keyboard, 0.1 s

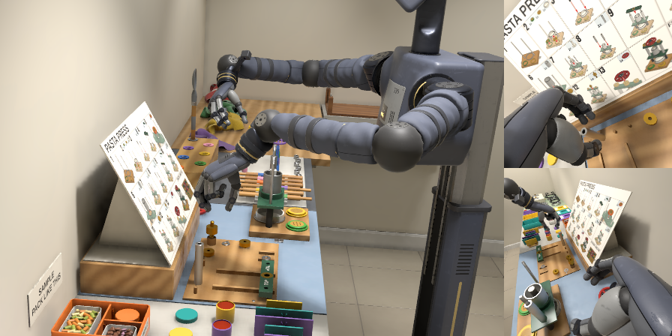R -23 464 1851, 49 73 -47, -70 0 -72, 62, tips 14 8 124, 24 85 125, 6 85 125, -10 40 66, -22 39 60. L -46 543 1375, 0 100 0, 100 0 7, 31, tips 15 -24 124, 24 -70 125, 7 -70 125, -10 -40 66, -21 -39 59. Base. Camera 1521, 2 31 95, 100 -6 0

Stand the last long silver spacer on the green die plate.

L> a10 f10 s16
